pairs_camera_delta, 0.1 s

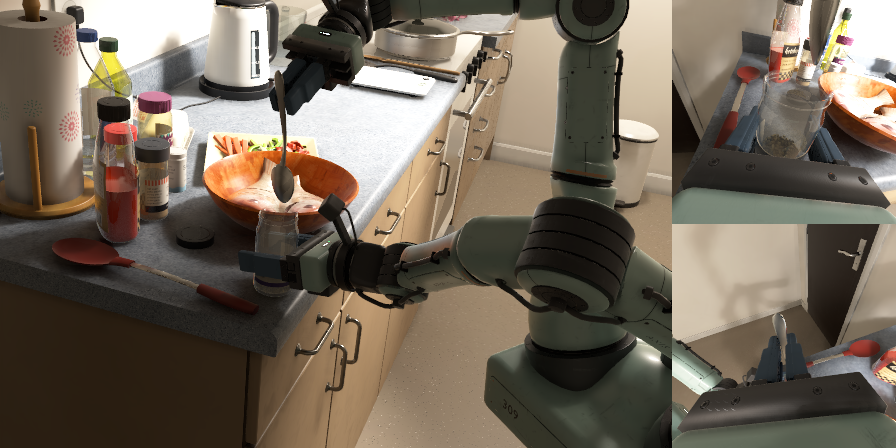R -63 -158 995, -49 70 -52, -86 -29 42, 12. L -103 39 1105, -86 -11 50, 50 -35 79, 61. Camera 587, 9 -89 -45

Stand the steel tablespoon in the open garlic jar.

R: position x=-2 y=+16 z=+6 rotation rx=+0.1 ry=-0.1 rz=+0.0 grip=-11 | L: position x=+0 y=+0 z=+0 grip=-10
